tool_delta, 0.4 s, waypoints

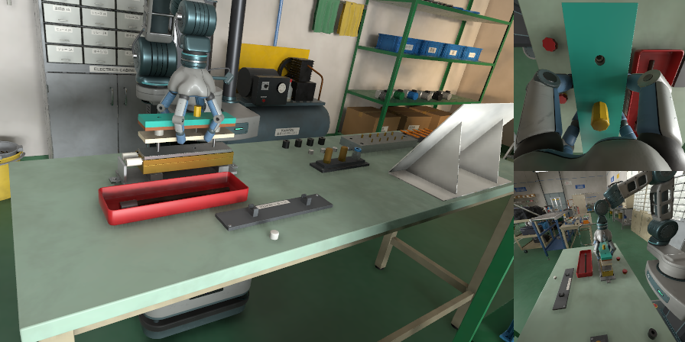R -130 290 862, 0 100 0, -21 0 -98, 77, tips 0 -48 156, 48 0 157, 0 48 157, -48 0 157. Base. Camera 404, 6 40 92, 99 -14 0

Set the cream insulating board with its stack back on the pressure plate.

R500498509500500500485t500528490i457500482m501456481r543500482 B500500500
